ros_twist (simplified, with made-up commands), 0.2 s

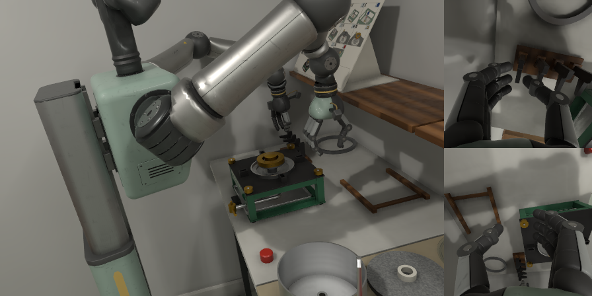R 522 -113 1022, 0 0 -100, -96 27 1, 51, tips 0 -35 145, 23 33 146, 0 34 147, -23 33 147. L 654 356 912, 11 8 -99, -11 -99 -10, 17, tips 0 17 144, 23 -18 146, 0 -17 146, -23 -17 146. Base. Camera -45 -879 1448, 29 88 -38, 91 -38 -17

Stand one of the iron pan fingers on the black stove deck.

right_twist: {linear: {x: 0.000, y: 0.000, z: 0.000}, angular: {x: 0.00, y: 0.00, z: 0.00}}
right_gripper: {position: 0.052}
right_thumb: {thumb_x: 0.000, thumb_y: 0.000, thumb_z: 0.000}
right_index: {index_x: 0.000, index_y: 0.000, index_z: 0.000}
right_middle: {middle_x: 0.000, middle_y: 0.000, middle_z: 0.000}
right_ring: {ring_x: 0.000, ring_y: 0.000, ring_z: 0.000}
left_twist: {linear: {x: 0.003, y: 0.006, z: -0.036}, angular: {x: -0.10, y: 0.05, z: -0.45}}
left_gripper: {position: 0.015}
left_thumb: {thumb_x: 0.000, thumb_y: 0.004, thumb_z: 0.006}
left_index: {index_x: 0.000, index_y: 0.001, index_z: 0.004}
left_middle: {middle_x: 0.000, middle_y: -0.004, middle_z: 0.004}
left_ring: {ring_x: 0.000, ring_y: 0.000, ring_z: 0.000}
cmd_vel: {linear: {x: 0.000, y: 0.000}, angular: {z: 0.00}}
